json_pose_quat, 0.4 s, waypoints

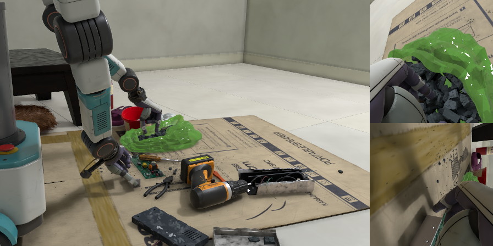R 372 125 21, 65 0 -76, -11 99 -9, 50, tips 15 0 122, 15 95 121, 6 36 87, -9 31 78, -18 32 70. L 527 428 68, -7 -3 -100, -94 -34 7, 19, tips 15 -21 122, 15 -74 123, 7 -36 87, -9 -31 78, -18 -32 70. Camera 132 -955 530, 34 89 -29, 94 -35 3
{"right": {"position": [0.372, 0.125, 0.021], "rotation": [0.343, -0.068, 0.936, -0.023], "gripper": 0.050, "thumb": [0.015, 0.000, 0.122], "index": [0.015, 0.095, 0.121], "middle": [0.006, 0.036, 0.087], "ring": [-0.009, 0.031, 0.078], "little": [-0.018, 0.032, 0.070]}, "left": {"position": [0.527, 0.428, 0.068], "rotation": [0.029, 0.818, -0.574, -0.020], "gripper": 0.019, "thumb": [0.015, -0.021, 0.122], "index": [0.015, -0.074, 0.123], "middle": [0.007, -0.036, 0.087], "ring": [-0.009, -0.031, 0.078], "little": [-0.018, -0.032, 0.070]}}

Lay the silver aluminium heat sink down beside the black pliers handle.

{"right": {"position": [0.370, 0.123, 0.057], "rotation": [0.344, -0.068, 0.936, -0.024], "gripper": 0.051, "middle": [0.006, 0.036, 0.086], "ring": [-0.008, 0.031, 0.077]}, "left": {"position": [0.524, 0.428, 0.123], "gripper": 0.020, "index": [0.015, -0.074, 0.124], "middle": [0.007, -0.036, 0.086], "little": [-0.018, -0.033, 0.070]}}
